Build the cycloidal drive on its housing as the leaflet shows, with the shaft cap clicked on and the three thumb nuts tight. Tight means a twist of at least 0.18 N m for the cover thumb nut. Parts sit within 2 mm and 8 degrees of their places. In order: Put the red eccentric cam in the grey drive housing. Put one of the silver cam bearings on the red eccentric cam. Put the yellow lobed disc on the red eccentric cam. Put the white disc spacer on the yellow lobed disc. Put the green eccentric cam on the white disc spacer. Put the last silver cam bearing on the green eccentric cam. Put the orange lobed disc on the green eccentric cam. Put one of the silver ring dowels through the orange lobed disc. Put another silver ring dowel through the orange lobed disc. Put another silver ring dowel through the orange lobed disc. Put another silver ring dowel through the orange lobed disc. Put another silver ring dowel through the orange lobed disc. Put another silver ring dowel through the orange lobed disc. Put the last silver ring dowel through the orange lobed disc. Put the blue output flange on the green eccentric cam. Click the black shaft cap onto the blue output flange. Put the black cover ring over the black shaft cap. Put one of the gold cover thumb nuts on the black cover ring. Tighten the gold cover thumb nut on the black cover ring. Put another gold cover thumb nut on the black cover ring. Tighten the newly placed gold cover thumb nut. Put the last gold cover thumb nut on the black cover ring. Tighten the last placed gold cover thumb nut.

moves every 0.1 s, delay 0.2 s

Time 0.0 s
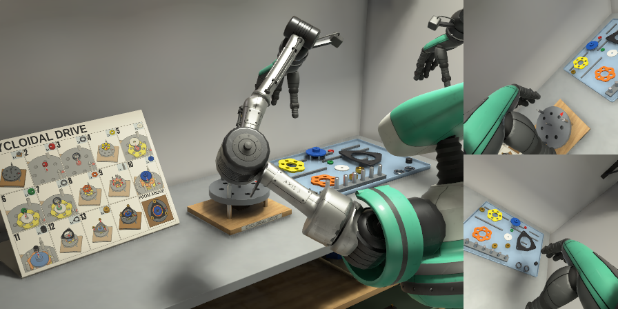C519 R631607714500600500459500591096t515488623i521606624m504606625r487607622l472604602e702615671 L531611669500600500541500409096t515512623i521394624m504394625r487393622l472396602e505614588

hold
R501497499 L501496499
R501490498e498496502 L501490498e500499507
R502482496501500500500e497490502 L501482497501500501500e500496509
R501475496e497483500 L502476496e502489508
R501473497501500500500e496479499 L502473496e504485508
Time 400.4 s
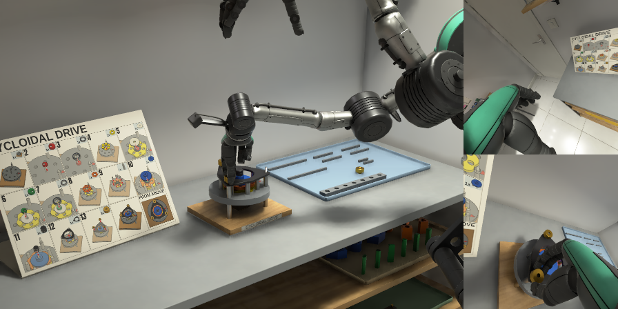C519 R500655661500600500488500599020t514529624i524565624m506563625r490543556l478542551e583619669 L513545552500600500600500502096t515512623i521394624m504394625r487393622l472396602e576562516

R502499501501443500500t500497500i500503500m500504500e529507550
R501500500500443500500i500501500m500503500
R501500500500443500500t500497500m500503500r500499502l500499502
R500499500500443500500t501499500r500499504l500499503
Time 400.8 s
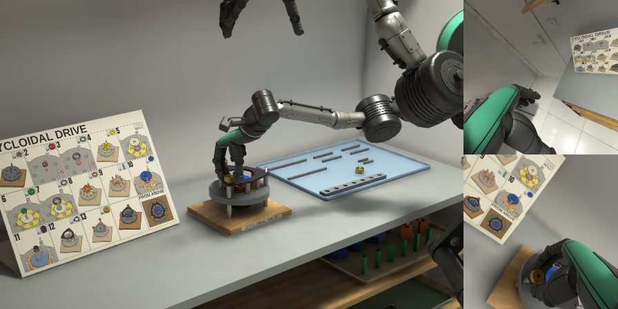C519 R500655662500600501422500562026t514526624i524568625m506567625r490543556l478542551e595623689 L513545553500600500600500502096t515512623i521394624m504394625r487393622l472396602e576562516

R500499500500443500500i500501501r500497505l501497504
R499499501499444500500r500499506l501499505
R499498502499446500500m501500500
R499499502499447500500r500500504l500500503
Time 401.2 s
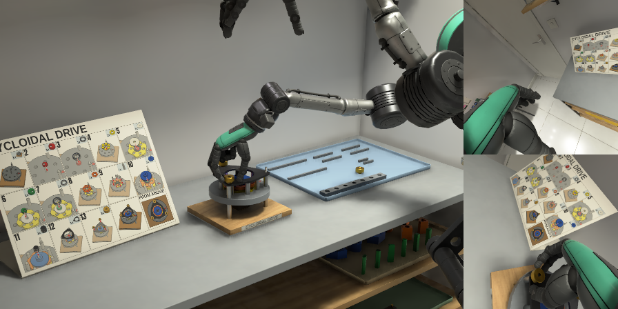C519 R500655662501600501401501483029t515525624i524568625m506568625r490541560l478539555e600617701 L513545552500600500600500502096t515512623i521394624m504394625r487393622l472396602e576562516

R498499501499446500500
R498499500499446500500r500500502l500500502
R498499499499446500500r500500501
R499499498499458500500
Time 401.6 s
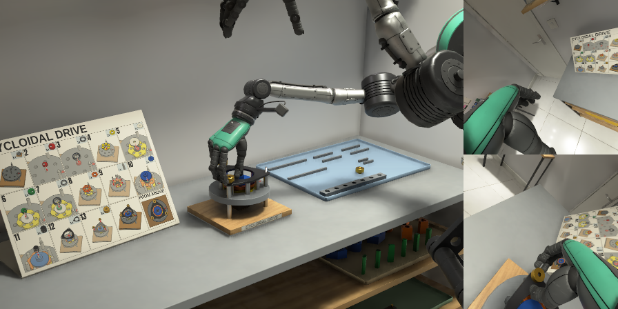C519 R499655663500600501443501418029t515525624i524569626m507568625r490540565l478539558e590611697 L513545553500600500600500502096t515512623i521394624m504394625r487393622l472396602e576562516

R500498498499478500500
R501499500
hold
hold
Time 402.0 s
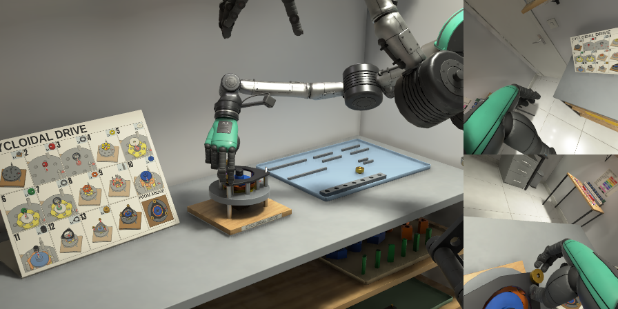C519 R499655662500600499488499401029t515525624i524569626m507568625r490540566l478539559e581605689 L513545552500600500600500502096t515512623i521394624m504394625r487393622l472396602e576562516

hold
R500500500501502500500t500503500i500496500m500498500
R500500500501503500500t500506500i500494500m500495500
R500500500500502500500i500494500
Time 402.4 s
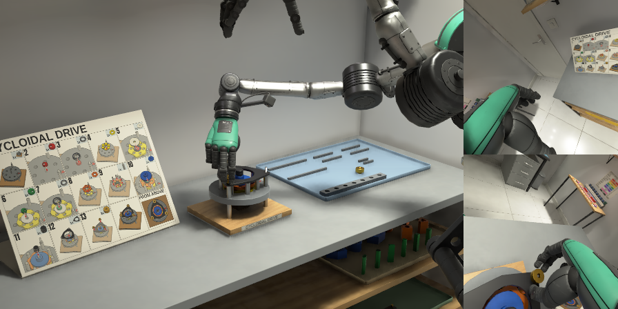C519 R499655662500600500487500401029t515525624i524569626m507568625r490540566l478539559e581605689 L513545553500600500600500502096t515512623i521394624m504394625r487393622l472396602e576562516

Rt500505500m500495500
R500500500500504500500t500501500m499500500
R500500500500510500500t501507498i499494498m500497499
R501500501500527500500t502514496i499492498m499495498r500500497l500500497
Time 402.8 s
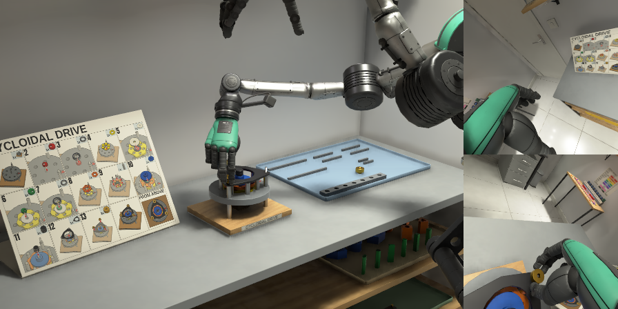C519 R499655662500600500484500401021t515529625i524565626m507564626r490540566l478539559e582606690 L513545552500600500600500502096t515512623i521394624m504394625r487393622l472396602e576562516

R501500501500545500500t502518494i499490497m500492497l501500497
R502499501499553501500
R502499499499554501500t503517494i498488496m500493497r500500497l501501498e531519516
R501499499499553500500t504516495m500492497l501500498
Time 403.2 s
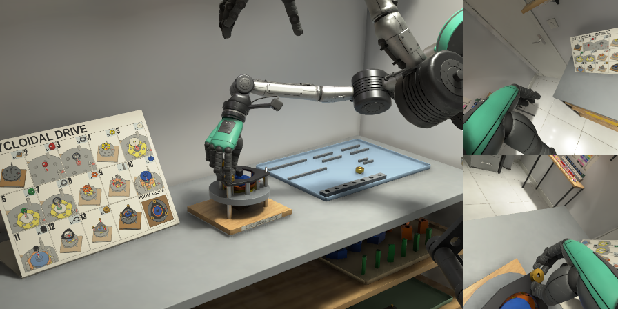C519 R499655662501600501441501420017t514531624i525564626m506563625r490540563l479539557e594613700 L513545552500600500600500502096t515512623i521394624m504394625r487393622l472396602e576562516

R501499499499553500500r500500497l500500498e512517495
R501499499500554500500r500500497l500500498
R501499499500556500500
R501499499500557500500t505517495r500501497l500501498
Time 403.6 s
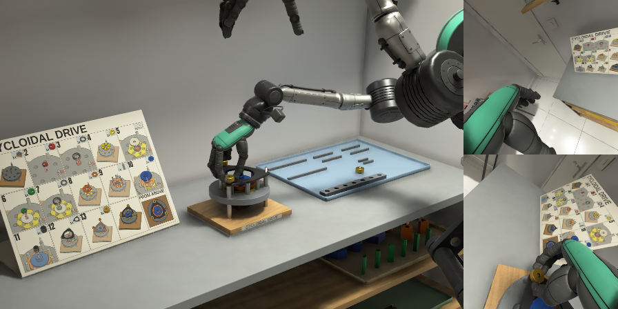C519 R500655662501600499401500485017t513531624i525563626m507563625r490540560l479540555e600620699 L513545552500600500600500502096t515512623i521394624m504394625r487393622l472396602e576562516

R500499499500557500500
R500499499500557499500
R500499499500556499500m499494498r499501499l500501498
R500500499501556499500e468486452
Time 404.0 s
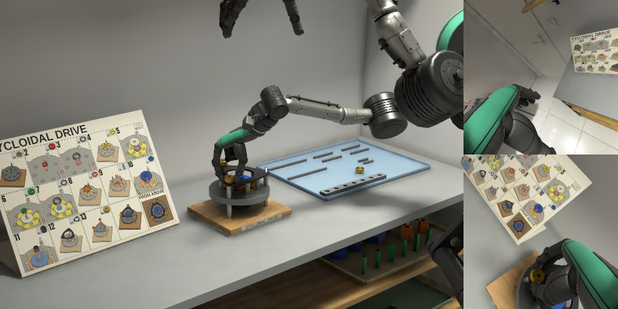C519 R500655662500600499422501563017t514530624i525563626m507562625r491541557l479541552e593624683 L513545552500600500600500502096t515512623i521394624m504394625r487393622l472396602e576562516

R500500499501555499500
R500499499501538499500r500501499e476479469
R500499499501516498500
hold
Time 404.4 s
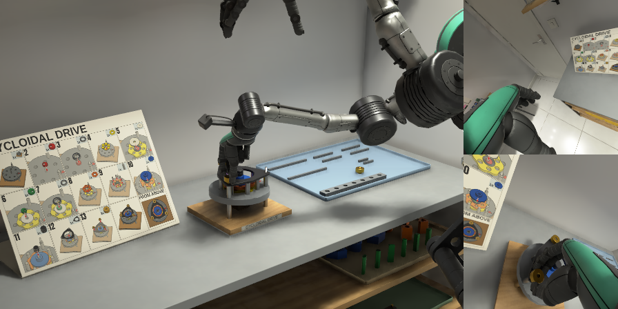C519 R500655662499600499489500599017t514530624i525563626m506562625r490542557l478542551e582618666 L513545552500600500600500502096t515512623i521394624m504394625r487393622l472396602e576562516

hold
R501499500500500500500
hold
R500500500500499500500t503511497i498493498m500497498
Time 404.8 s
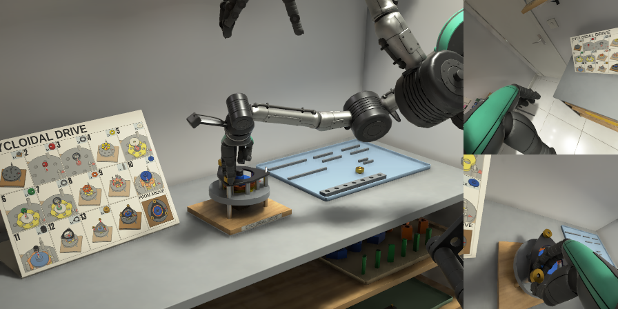C519 R500655662500600500496500600017t514530624i525563626m506562625r490542556l478542551e581617665 L513545553500600500600500502096t515512623i521394624m504394625r487393622l472396602e576562516

R500500500500496500500t500502500i500499500m500499500
R500500500500487500500t500499500i500501500m500501500
R500500501500467500500t500498500i500501500m500502500
R500500501500451500500t500498500i500502500m500502500
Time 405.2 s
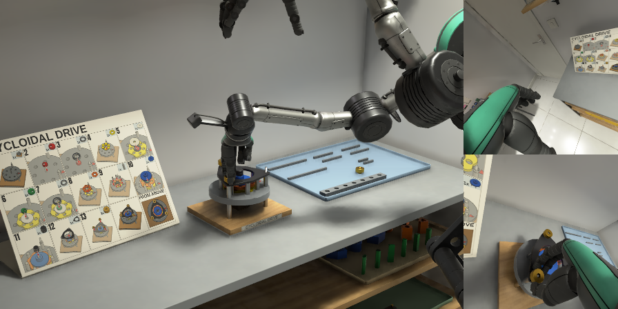C519 R500655662500600500491500600019t514529625i525564626m506562625r490542556l478542551e582618667 L513545552500600500600500502096t515512623i521394624m504394625r487393622l472396602e576562516

R501500500501444500500t500498500i500502500m500503500e529511550
R501499500501443500500t500496499i500505499m500504500r500499502l500499502
R501499500500443500500t501497499i499503499m500504500r500499504l500499503
R500499500499443500500t501498500i499502500r500497505l501498506
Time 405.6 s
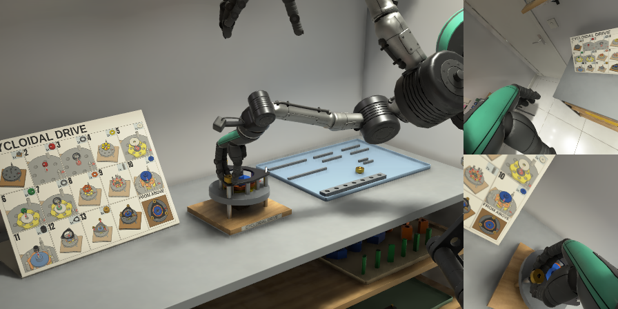C519 R500655662500600501429500570024t514527625i525566626m506565625r490542556l478542551e593623686 L513545552500600500600500502096t515512623i521394624m504394625r487393622l472396602e576562516

R500499501500443500500m501501500r500499506l500500504
R500499501500444500500m501501500l500500502
R499499502499445500500t500501500r500501503l500500502
R498498502498446500500r500500502
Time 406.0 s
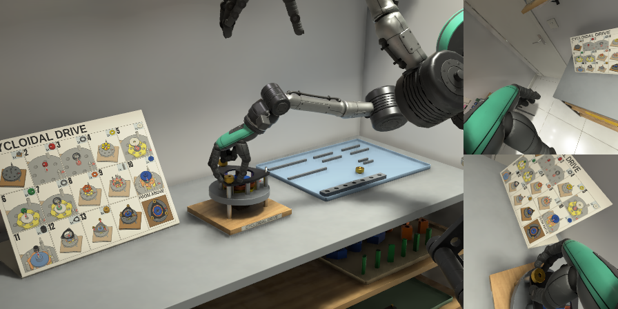C519 R500655662501600502400501494030t515524624i524569626m506568625r490540562l478540556e600618700 L513545552500600500600500502096t515512623i521394624m504394625r487393622l472396602e576562516

R498499502499447500500r500500502
R498499500499447500500r500500502l500500502
R498499500499446500500
R499499499499449500500
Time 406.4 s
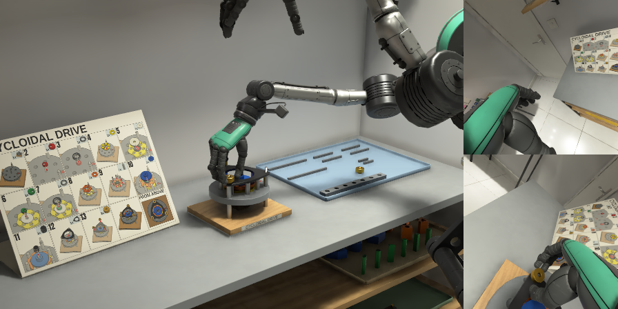C519 R500655662500600502435502424029t515525624i524569626m507569625r490540565l478540558e592612698 L513545553500600500600500502096t515512623i521394624m504394625r487393622l472396602e576562516

R500499499499468500500l501499501
R500499499500488500500
hold
hold
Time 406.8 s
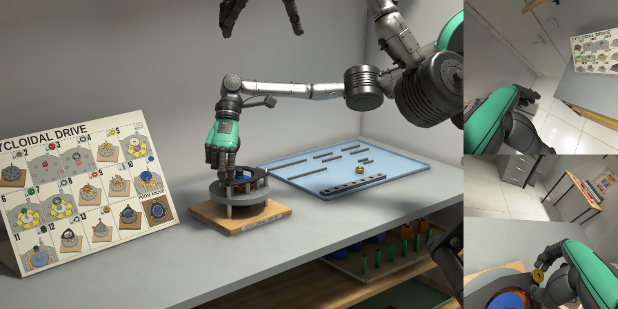C519 R499655662500600500487500401029t515525624i524569626m507569625r490540566l479539559e581605689 L513545552500600500600500502096t515512623i521394624m504394625r487393622l472396602e576562516

hold
hold
R500499500500502500500t500505500i500494500m500495500
R500499500500503500500
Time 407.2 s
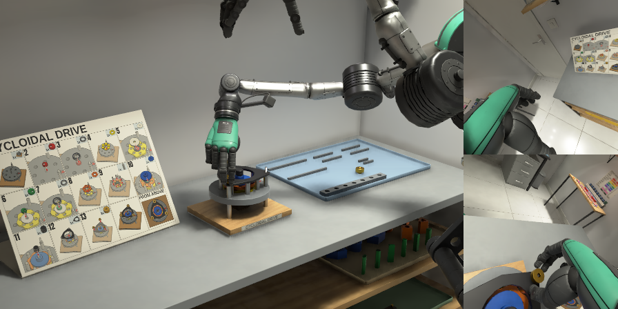C519 R499655662500600500488500401029t515525624i524569626m507569625r490540566l479539560e581605689 L513545553500600500600500502096t515512623i521394624m504394625r487393622l472396602e576562516

Ri500494499
R501500500500501500500t500504500i500499499m500495500
R501500500500504500500t500499500m500495500
R500500500500510500500t501501500i500498500m499500500
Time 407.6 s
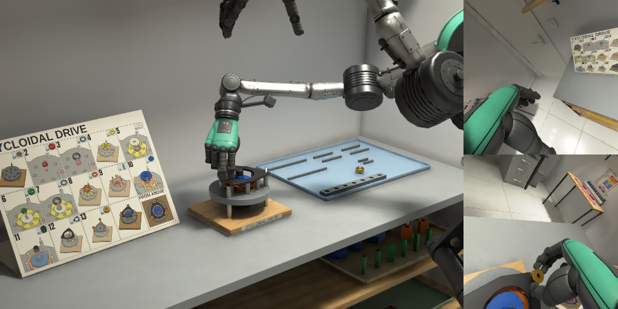C519 R499655662500600500485500401021t515529624i524565626m507565625r490540566l479539560e582606690 L513545552500600500600500502096t515512623i521394624m504394625r487393622l472396602e576562516

R500500501500527500500t501507498i499495499m499498498r500500499l500500499
R501500501499545500500t502514496i499493498m499496497r500500497l500500497
R503499501499553500500t502514496i499492498m500495498l501500497
R502499499499553501500t503515495i499491497m500494498r500500497e531518516
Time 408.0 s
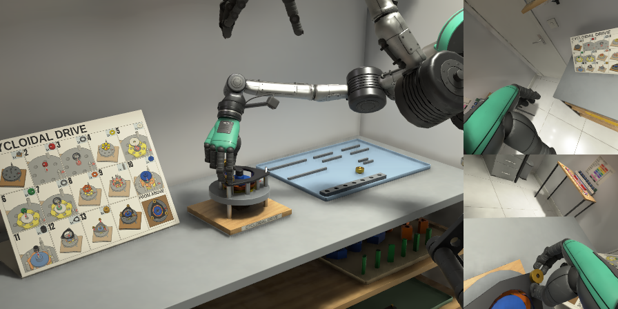C519 R499655662500600501458501409019t514529624i524564626m506563625r490540566l479539559e591611697 L513545552500600500600500502096t515512623i521394624m504394625r487393622l472396602e576562516

R502499498499553501500i498490497r500500497l501501497
R502499498499554500500t504514496e513518495
R501499498499555500500i498490497r500500497
R501499498500556500500r500500497l500500498
